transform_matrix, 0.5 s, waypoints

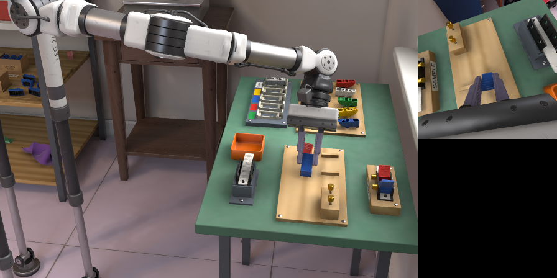R 892 78 42, 11 -58 -80, -98 -19 0, 24. Base. Camera 1205 -1057 760, -38 78 -50, 90 43 -2
matrix: 0.158 -0.981 0.111 0.892 -0.788 -0.194 -0.585 0.078 0.595 0.005 -0.803 0.042; gripper: 0.024
base: 0.000 0.000 0.000

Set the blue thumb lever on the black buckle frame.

matrix: 0.236 -0.957 0.171 0.890 -0.768 -0.292 -0.570 0.074 0.595 0.003 -0.804 0.078; gripper: 0.000
